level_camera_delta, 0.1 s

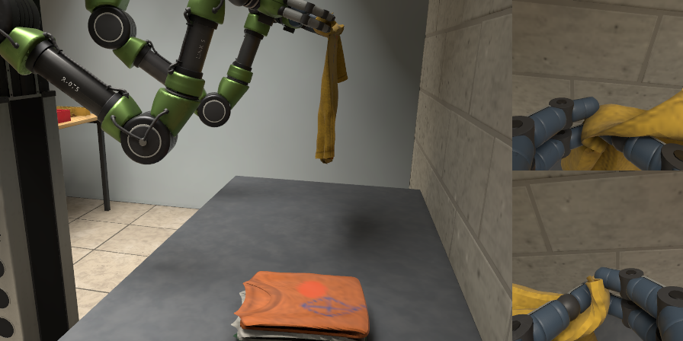R 141 -65 929, 92 35 -16, -17 0 -98, 0, tips 0 -7 143, 12 6 145, -12 7 145. L 211 -64 1257, 91 34 -23, -24 0 -97, 0, tips 0 4 141, 12 -8 144, -12 -8 144. Base. Camera 1268, 0 26 97, 100 -1 0

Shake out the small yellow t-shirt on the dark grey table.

R500470500500500500500t500516492i500488495m500486494 L500470500500500500500t500488494i500511495m500511495
